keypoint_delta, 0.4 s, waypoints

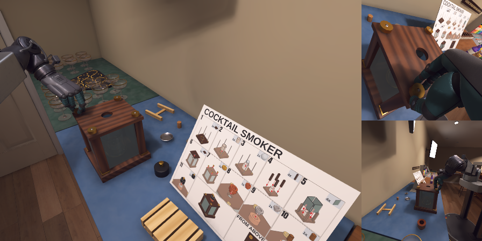R -377 377 638, 0 100 1, 95 0 -31, 20, tips 16 29 122, 24 64 123, 5 63 122, -8 28 65, -17 31 57. Base. Camera 1457, -1 56 83, 100 2 0

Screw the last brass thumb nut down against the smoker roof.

R500498502517499495488499500t503515495i499492498m501494497r500501498l500500501 B500500500
